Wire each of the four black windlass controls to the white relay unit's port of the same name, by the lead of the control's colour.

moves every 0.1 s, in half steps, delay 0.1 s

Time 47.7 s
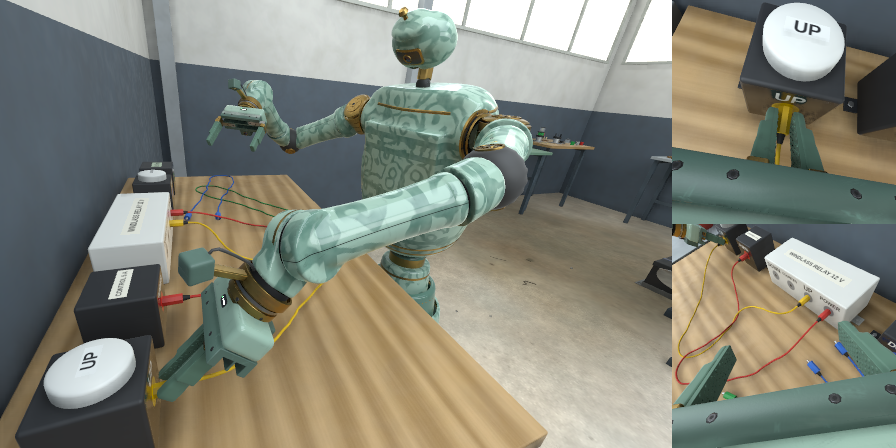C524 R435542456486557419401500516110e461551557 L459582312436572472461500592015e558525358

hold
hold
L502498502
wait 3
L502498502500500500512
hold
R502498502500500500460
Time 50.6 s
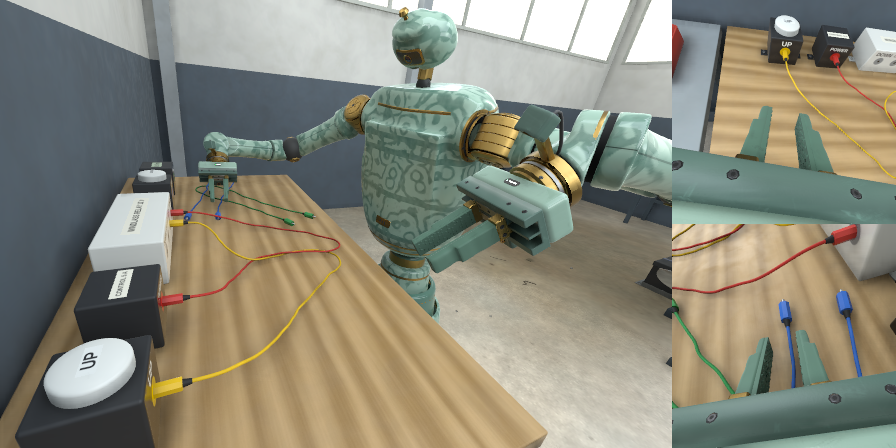C524 R421585466527558423406500467026e463559553 L527542326420559485481499598027e637519361

L500500500
hold
R502500498
R505502485
R509504467502498500500
R512510450
R514514444
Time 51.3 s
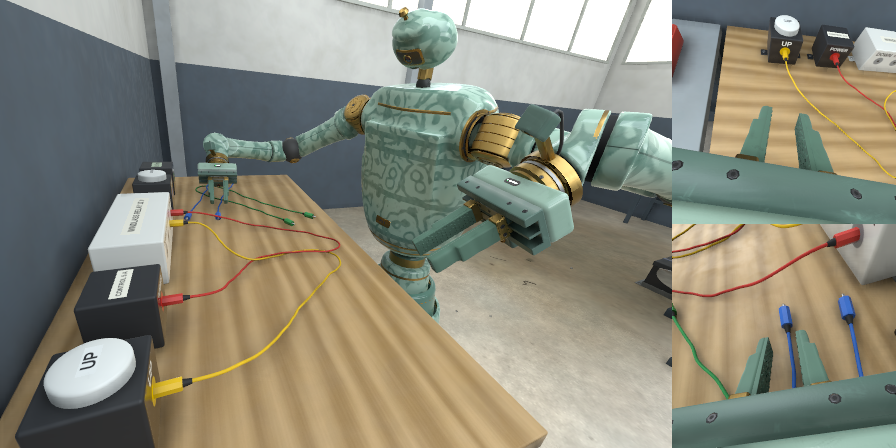C524 R422586461527558424406500466026e462560549 L527542326420559485481499598027e637519361

R514518452
R510518469
R505514485
R503508493
hold
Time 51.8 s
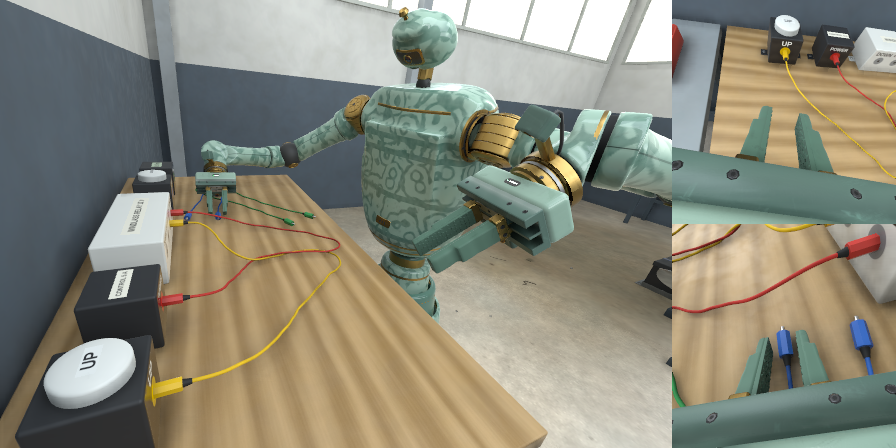C524 R425590452527558424406500466026e462563544 L527542326420559485481499598027e637519361

hold
R500500502500500500473
hold
hold
hold
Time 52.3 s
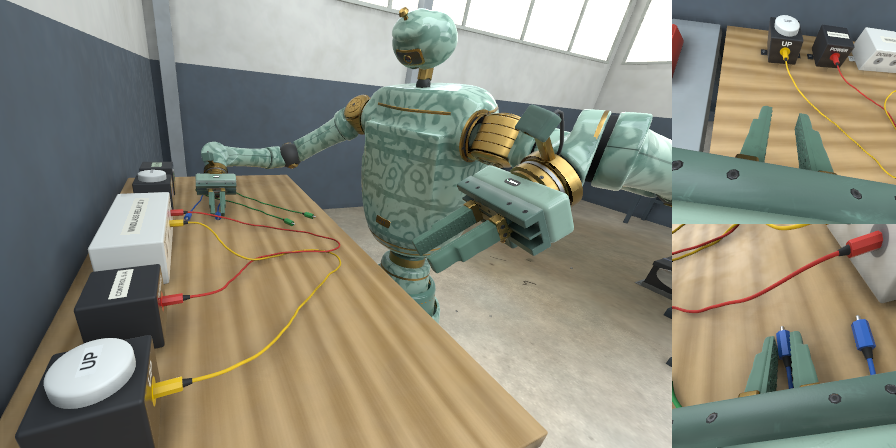C524 R425590451527558424406500466014e462563544 L527542326420559485481499598027e637519361

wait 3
R500496500
R500478498500504500500
R497456495500510500500
R490430484500520500500
R485410470500532500500
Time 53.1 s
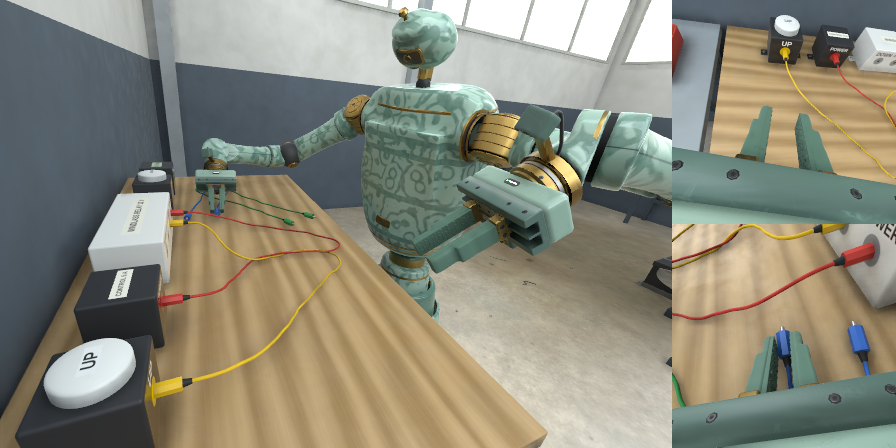C524 R424582450521558422403500474014e462561545 L527542326420559485481499598027e637519361

R486406452498536500500e490492482
R488410437498538500500e487494460
R491422422500538500500e483494442
R495436411500538500500
R499452402498538500500
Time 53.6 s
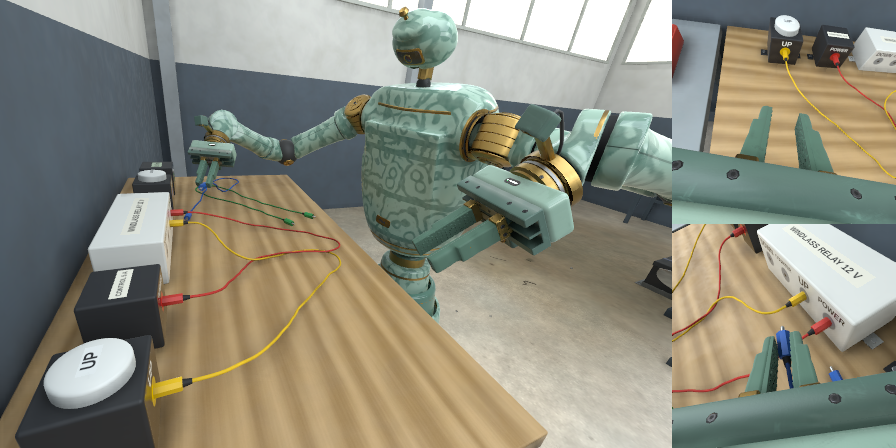C524 R421562435497559419400500504014e458559533 L527542326420559485481499598027e637519361

R505466401498540500500
R512480405500540500500
R518492414500540500500e500486424
R523500426500538500500e496474442
R527504437500534500500e477438460
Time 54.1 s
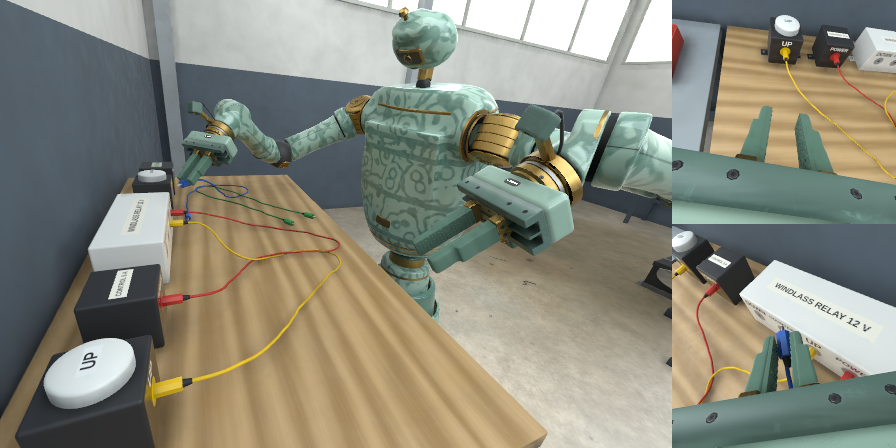C524 R424555408466558426409500542014e456555513 L527542326420559485481499598027e637519361

R533508446500532500500e462392473
R536512458500532500500e463360469
R538518465500532498500e480350453
R538528467502536498500e506360423
R536536466502540498500e532394401
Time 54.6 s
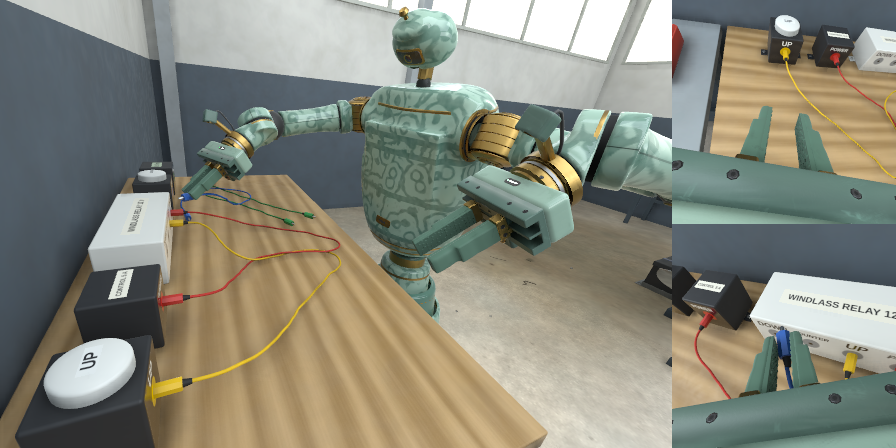C524 R433559396448557437423500564014e451522500 L527542326420559485481499598027e637519361

R532544467502542500500e549442395
R524554468500540500500e559478395
R509566474500540500500e563502405
R496568480500536500500e560518419
R487558486500526498500e547524443
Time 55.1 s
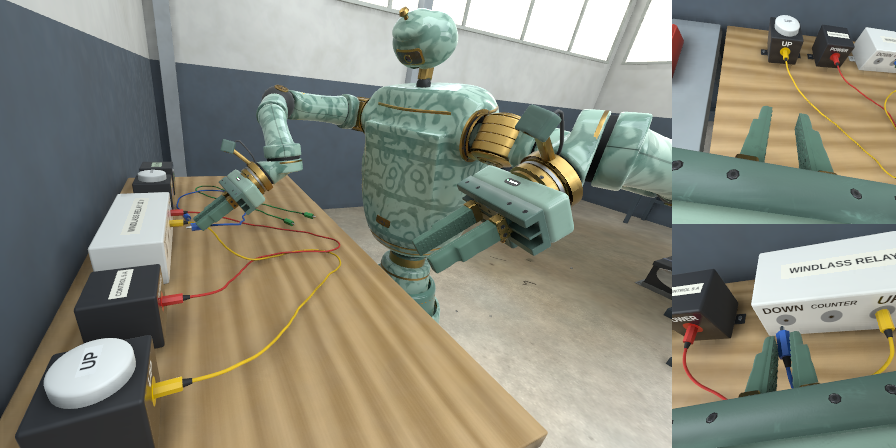C524 R438573388428557460452500587014e465516475 L527542326420559485481499598027e637519361

R485542495500516498500e530520467
R490522500e514510487
hold
hold
hold
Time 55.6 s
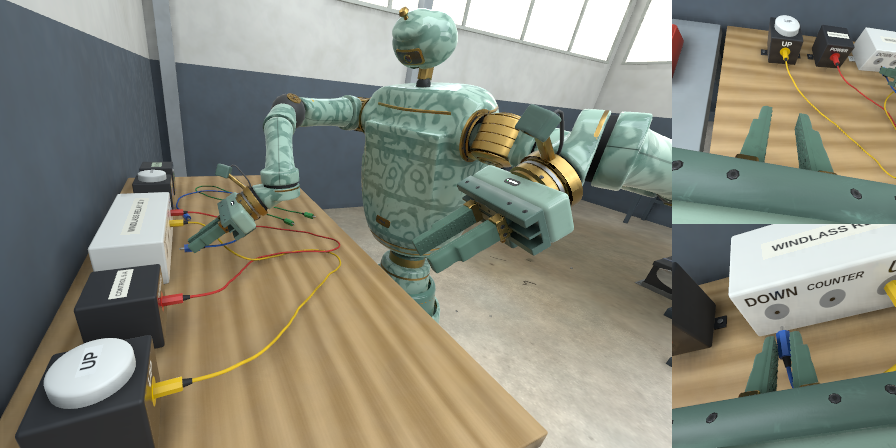C524 R435580387425558468461500592014e469518470 L527542326420559485481499598027e637519361

R495500497
R488500492
R488500490
R486498491
R484496491
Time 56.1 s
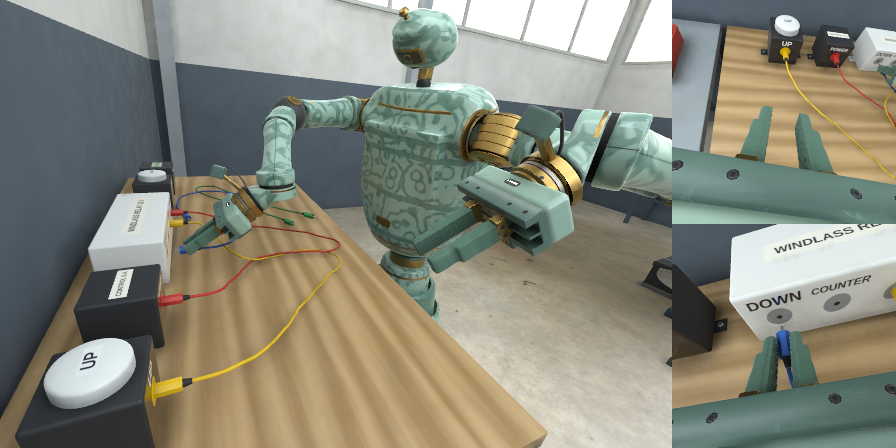C524 R432580384425558468460500592014e470520469 L527542326420559485481499598027e637519361

R482498494
R480500494500498502500
R480498494
R478498492499500504500
R474498491497500507500
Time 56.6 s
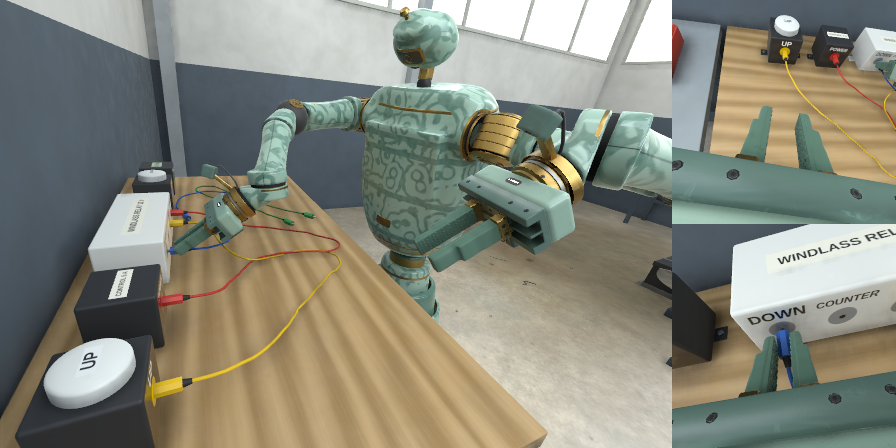C524 R429580383425558468460500592014e472522468 L527542326420558485481499598027e637519361

R474498491
R483498496
R489498498498500502500
R496498501500500500500
R500500502
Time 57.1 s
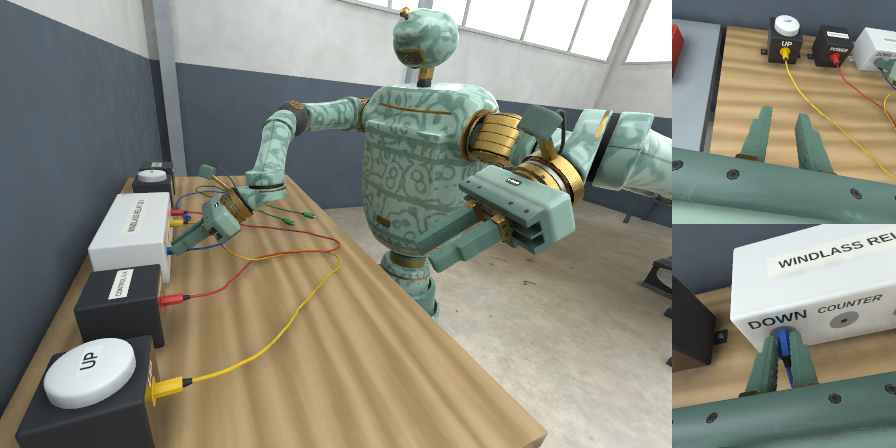C524 R428580383425558467460499592014e471522468 L527542326420559485481499598027e637519361

R502500502500500498500
R504500501
hold
hold
R500498502500500500500
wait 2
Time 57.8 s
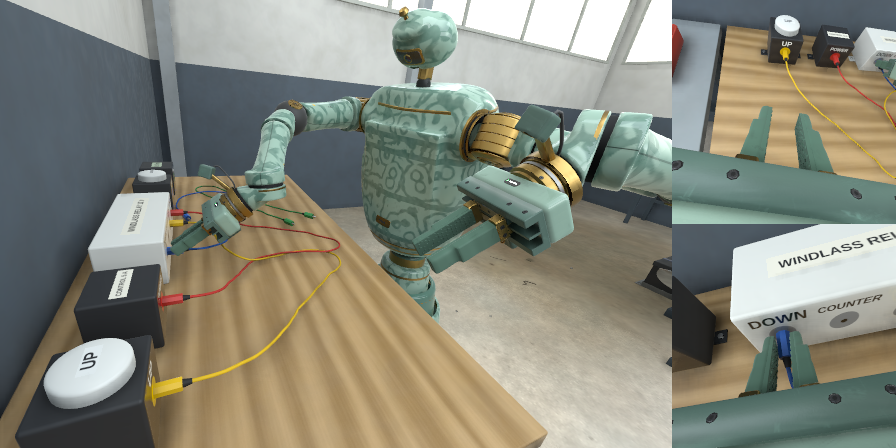C524 R428580383425558467460500591014e471522469 L527542326420559485481499598027e637519361

hold
R502498502500500500512
hold
hold
R500498500
R502492502
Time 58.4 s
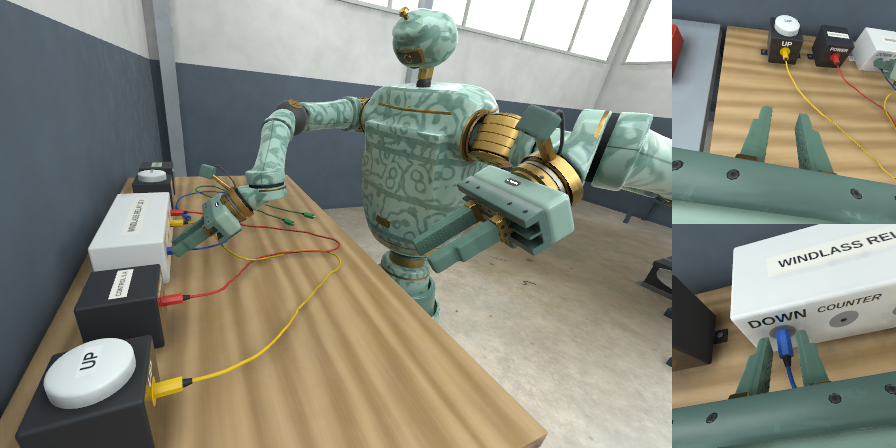C524 R428580383425558467460500591026e471522469 L527542326420559485481499598027e637519361

R509474504
R510446508500496500500e488446513
R506418519500492500500e476420530
R495406534500488498500e462414553
R474414553502484498500
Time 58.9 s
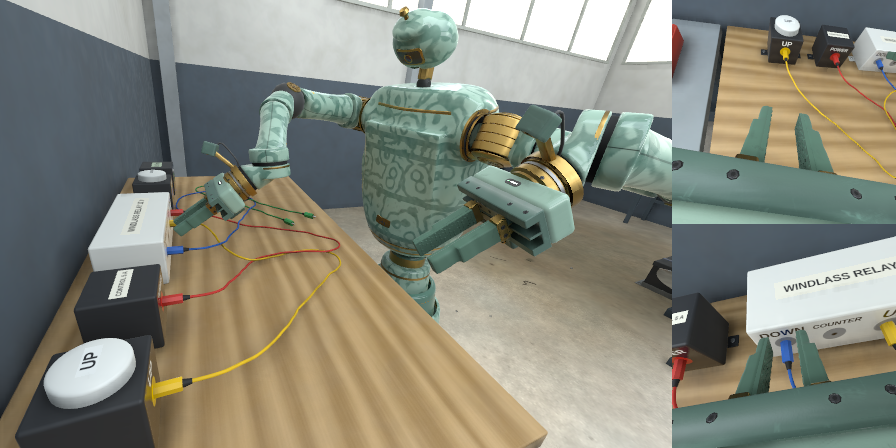C524 R429562388428558462453500588026e466507475 L527542326420559485481499598027e637519361

R454432569502482500500
R439456579500482500500
R429472581500482500500
R425482581500482500500
R427486581500482500500e467498605
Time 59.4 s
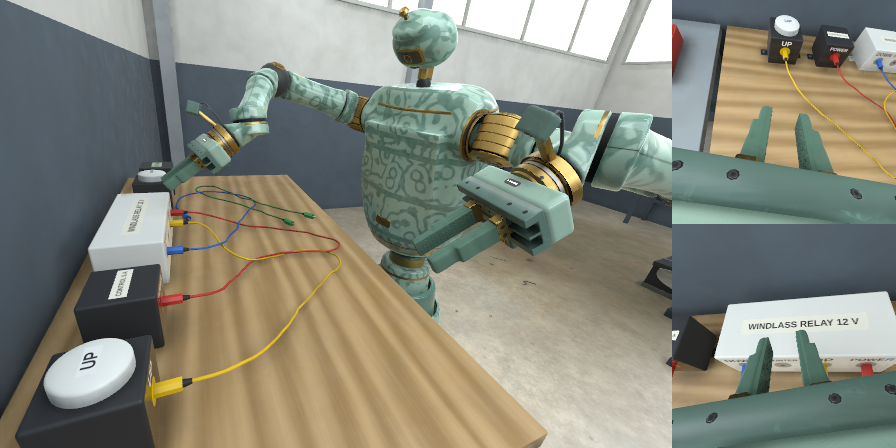C524 R412553409435558451439500580026e452500502 L527542326420559485481499598027e637519361

R430490585500484500500e475504604
R435492590500484500500e479516603
R445498596500482500500e487518609
R452500600500482500500e496512605
R463504602500482500500e506506603
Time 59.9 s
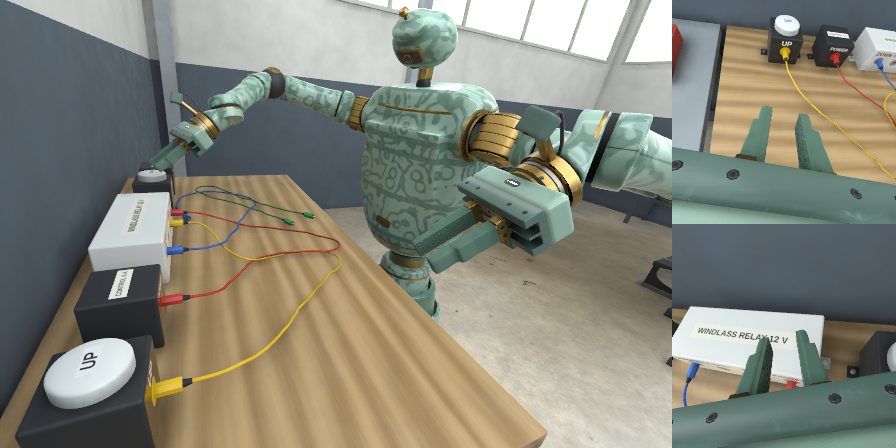C524 R398552431443558442429499570026e448502531 L527542326420559485482499598027e637519361

R473510604500484498500
R480512607500484500500
R487516609500484500500
R493518610502486500500e528534594
R499520611502486500500
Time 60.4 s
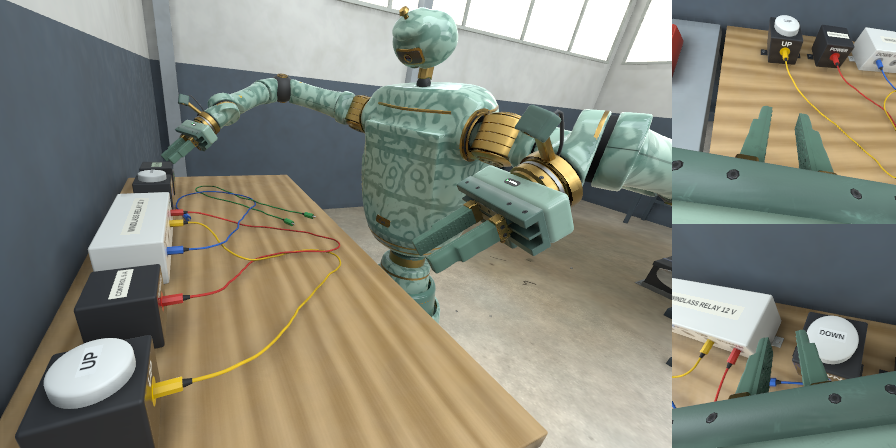C524 R393556459452558434419500559026e454507557 L527542326420559485482499598027e637519361

R501522610500484500500
R501520608500484500500
R501524608502484500500
R500530606502484500500
R500540602500484500500
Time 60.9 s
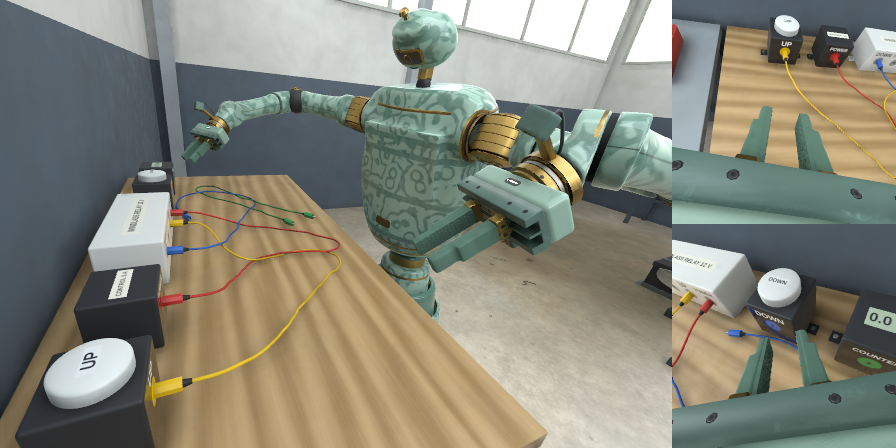C524 R393562488462559429412500547026e466517577 L527542326420559485481499598027e637519361

R497556589500484500500
R495578564500484500500
R496586538500484502500
R497572513500488502500
R500548498500492500500
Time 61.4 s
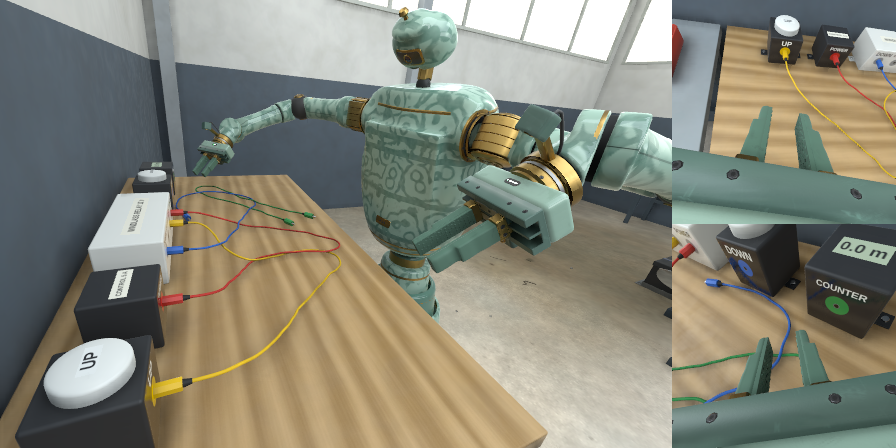C524 R392582503472559424406500535026e467521578 L527542326420559485481499598027e637519361

R501524496
hold
hold
hold
hold
R495502487
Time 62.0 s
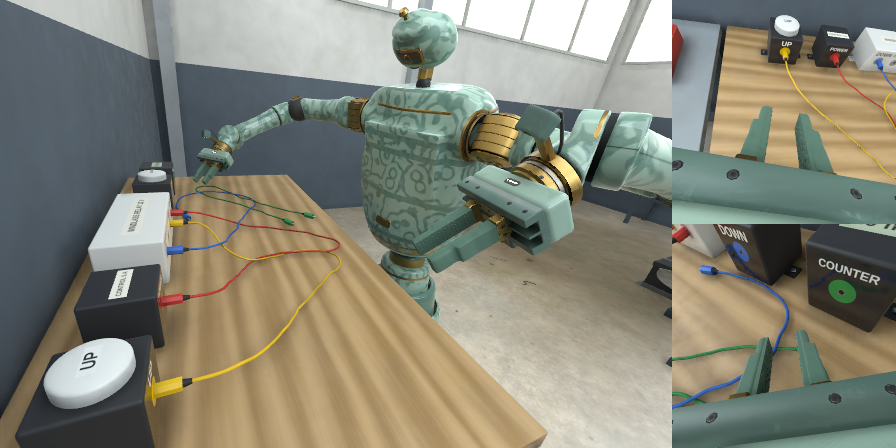C524 R392584503473559424406500534026e465522576 L527542326420559485481499598027e637519361

R487506470
R478514454
R474520444502498502500e464504446
R478524454
R485522468
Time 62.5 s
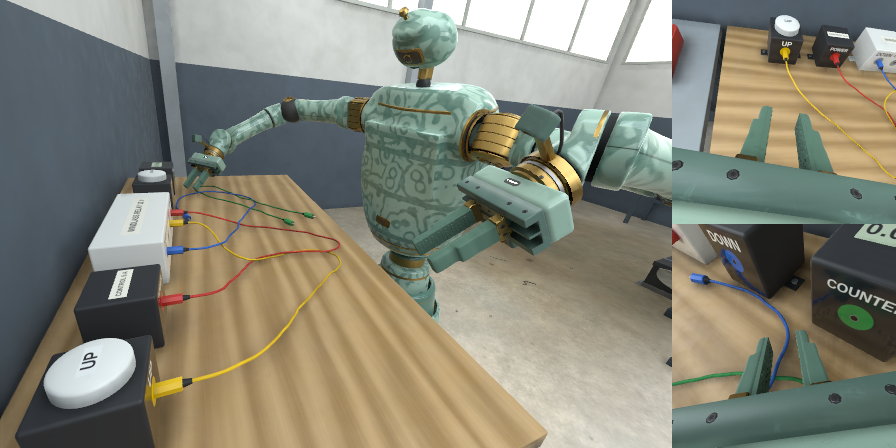C524 R386589491473559424405500533026e458524566 L527542326420559485481499598027e637519361

R495518485
R498508492
hold
R500500500
R500500502500500500474
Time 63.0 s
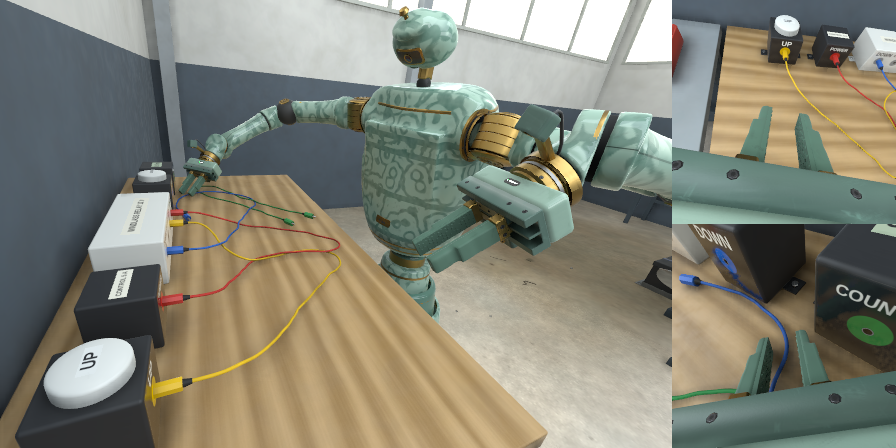C524 R386591489473559424406499533026e456525563 L527542326420559485481499598027e637519361

hold
hold
hold
hold
hold
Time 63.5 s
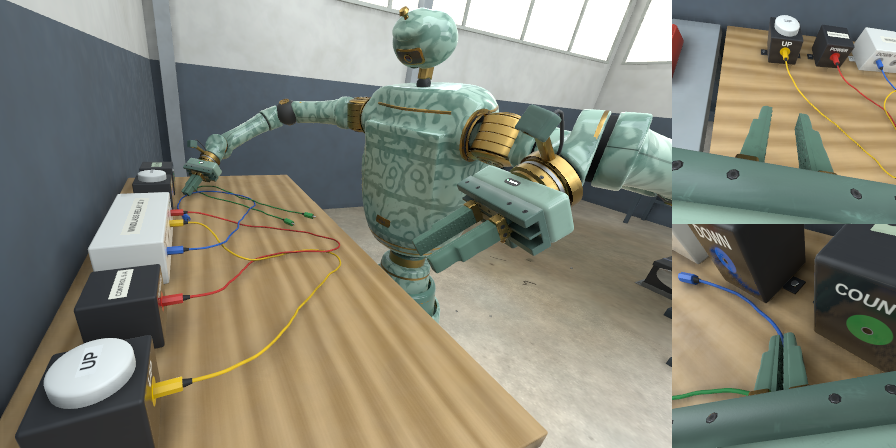C524 R386591489473559424406500533002e457526563 L527542326420559485481499598027e637519361

R505494503
R510488506498500498500
R522476518498498500500
R537470529500492500500
R549474539500486500500
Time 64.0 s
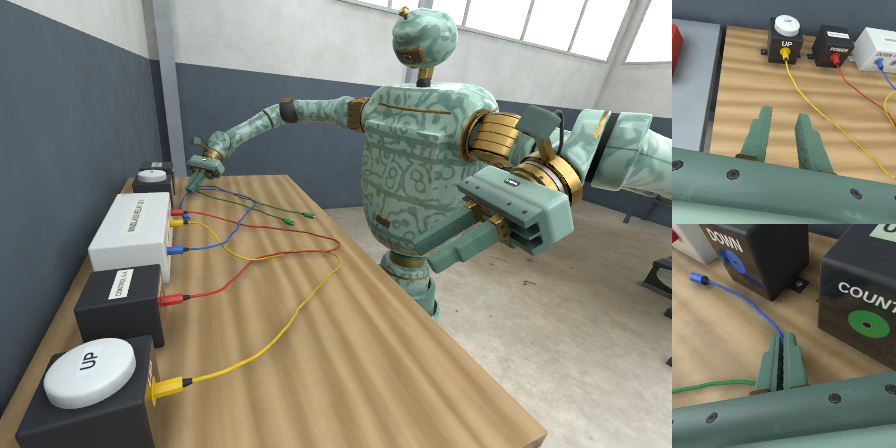C524 R390587493475559423405500531002e460523569 L527542326420559485481499598027e637519361

R557486545500480500500
R560494549500478500500
R561498548500478498500
R561498548500478498500
R561502548500478498500
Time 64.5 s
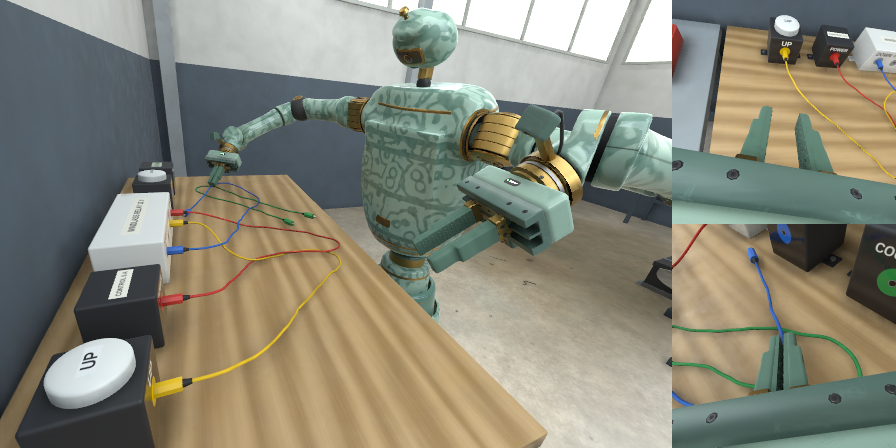C524 R405585505489559420401500513002e469522581 L527542326420559485481499598027e637519361

R561508548500478500500
R559510545500478500500
R546510535500482500500
R532510524500486498500
R517506513
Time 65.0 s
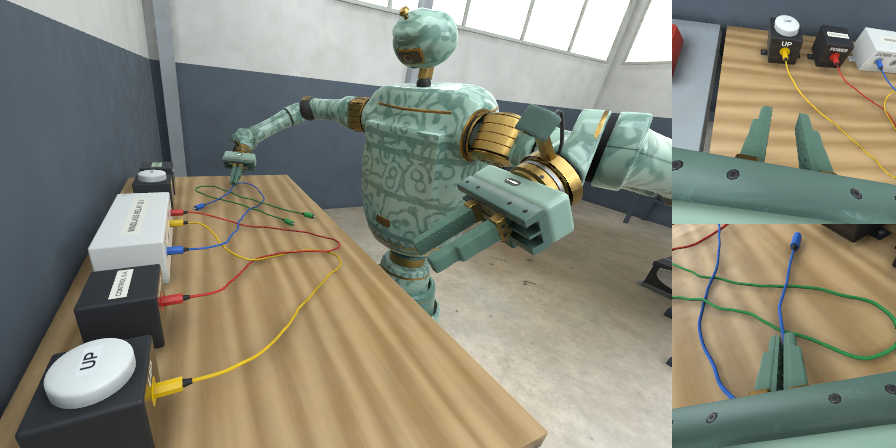C524 R419588515502559419400500497002e476522587 L527542326420559485481499598027e637519361

hold
hold
hold
R500500500
R500500500500500500524
hold
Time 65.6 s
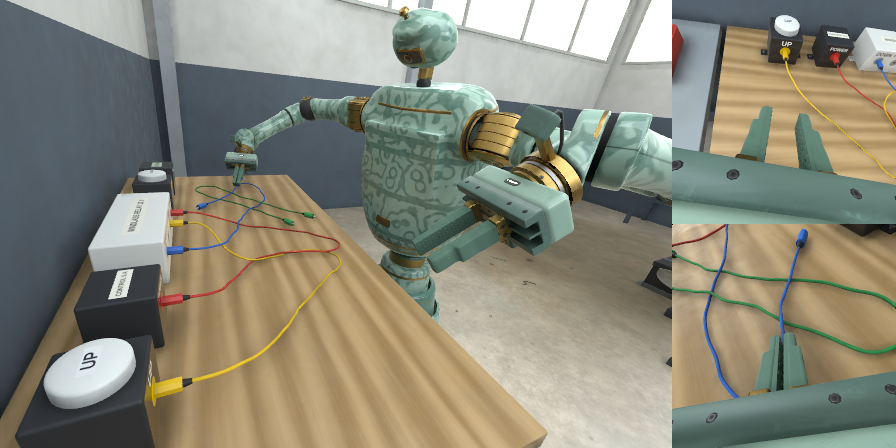C524 R419588516504559419400501496014e476522587 L527542326420559485481499598027e637519361

hold
hold
R502496500
R501482494
R498464482500502502500
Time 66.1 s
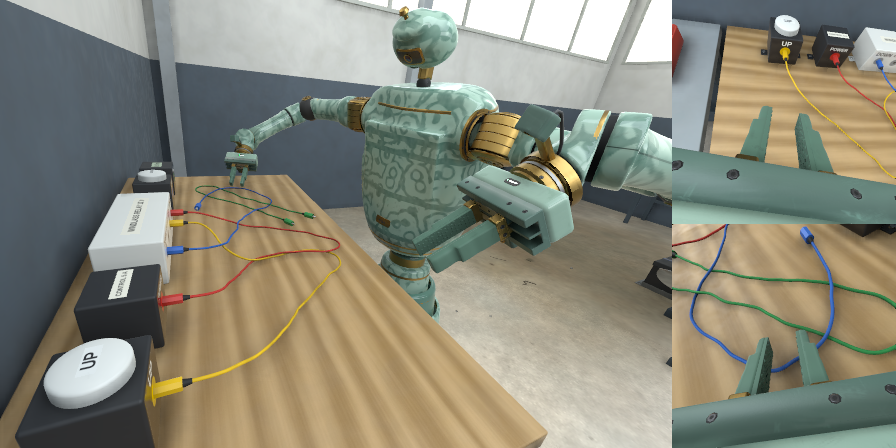C524 R419586515503559419400500496026e476521587 L527542326420559485481499598027e637519361

R491456451500512502500
R487458419500524500500
R482470399500530500500
R479482394498532500500
R478502396498534500500
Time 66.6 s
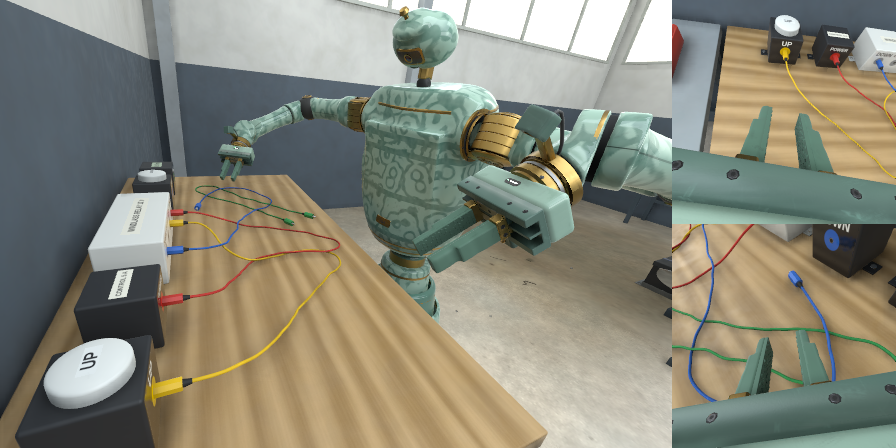C524 R415578494487559420401500516026e473521584 L527542326420559485481499598027e637519361

R477518405498532500500e451502453
R483530430498524502500e458496456
R487532460498518502500
R495522487
R500508498
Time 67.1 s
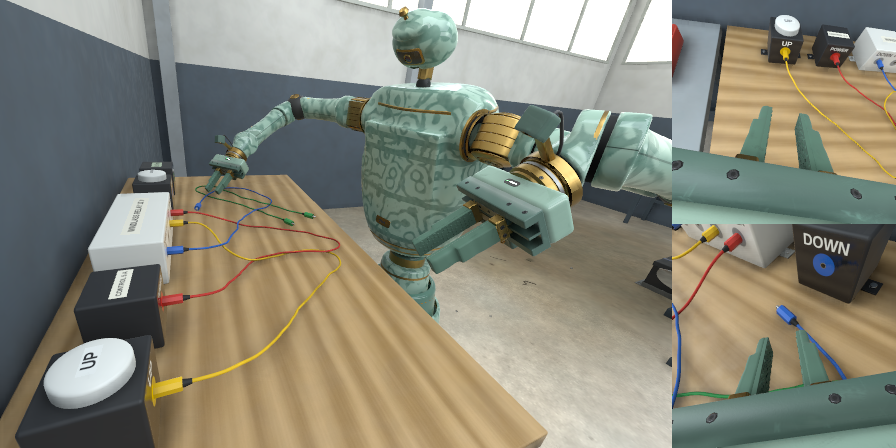C524 R411584479471558424406500535026e464521575 L527542326420559485481499598027e637519361

R500502502
hold
hold
R498500498502496500500
R494500493502488500500
R490500484500478500500
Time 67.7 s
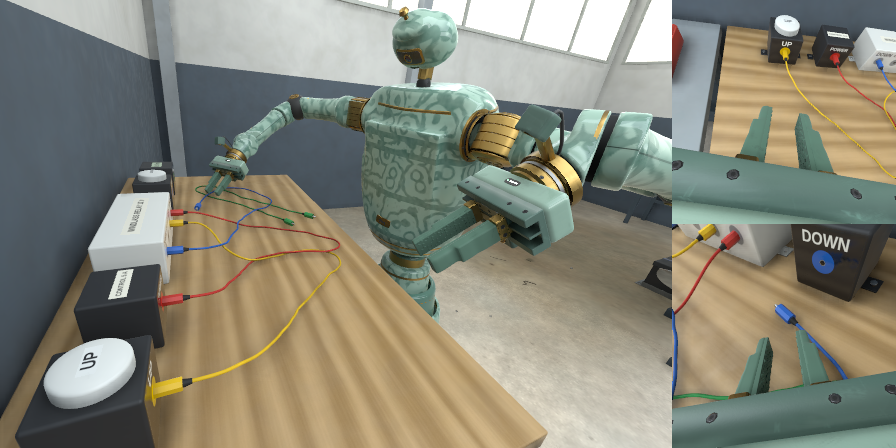C524 R411584478474559423405499531026e463522574 L527542326420559485481499598027e637519361

R487500478500470500500
R487498476498466500500
R489498476498464500500
R489498478500464500500
R487500478500466500500
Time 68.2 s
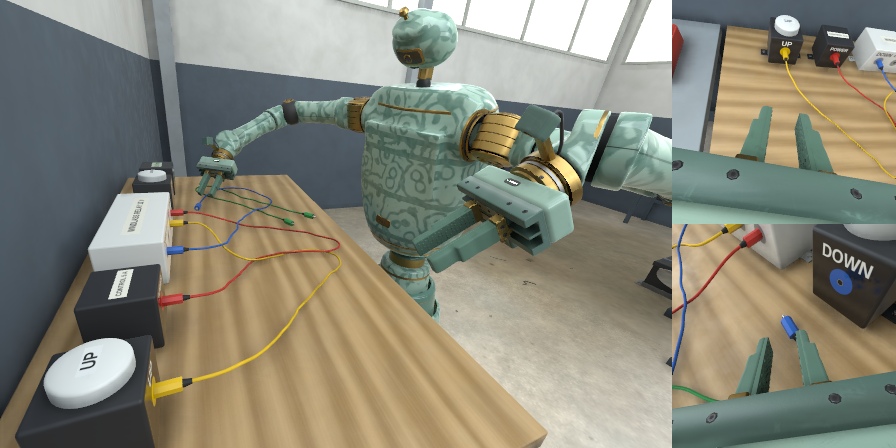C524 R407584472499558419400500502026e457527564 L527542326420559485481499598027e637519361

R489506478500466500500
R491512477500470500500
R497522478500482500500
R502530481
R502524489500498502500
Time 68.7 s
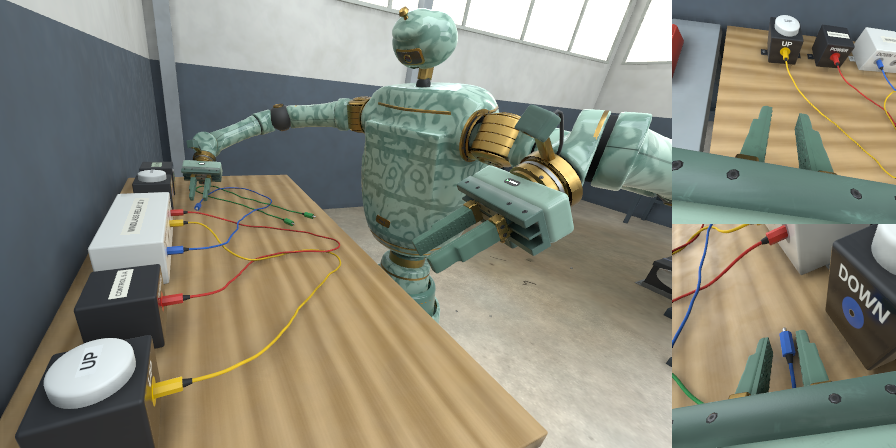C524 R405589466516558420402501481026e452531550 L527542326420559485481499598027e637519361

R501514496
hold
hold
R500498500
R500498500500500500473
hold
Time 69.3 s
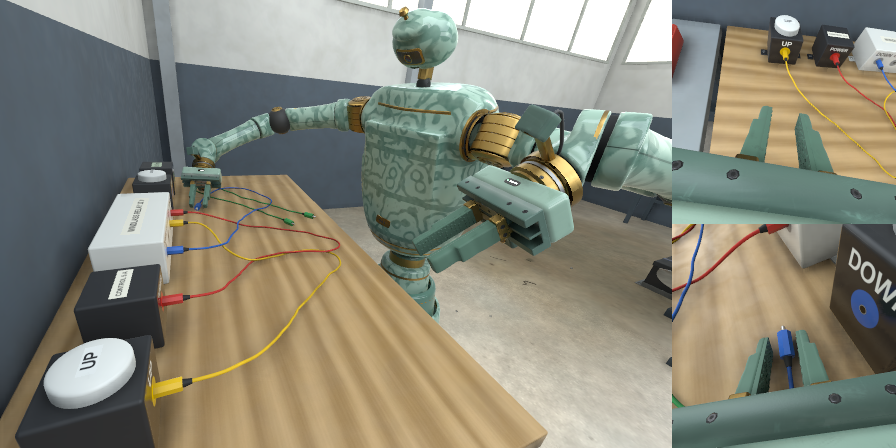C524 R406591465516558420402500480026e451532549 L527542326420559485481499598027e637519361

hold
hold
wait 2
R500484502500502500500
R500468502500506500500
R497458503500516500500
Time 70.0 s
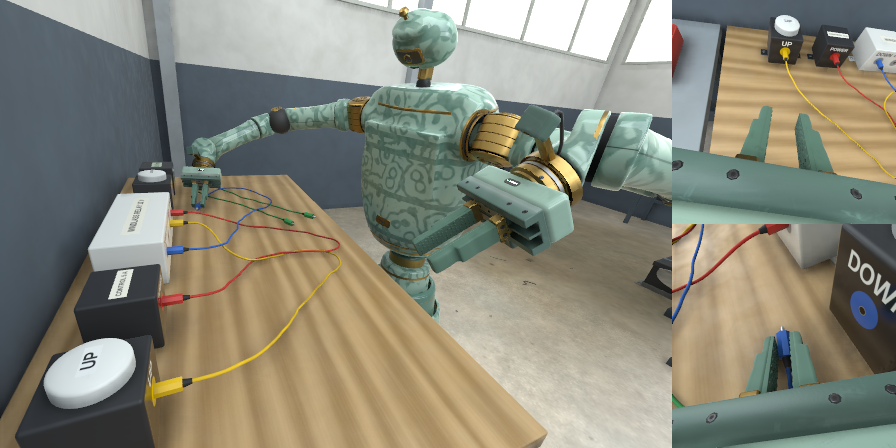C524 R405589465515558420402500481014e452531551 L527542326420559485481499598027e637519361

R495458505500526500500
R495458507500532500500
R496456509500534500500
R495458513500536500500e520464545
R496460517498534498500e519464539
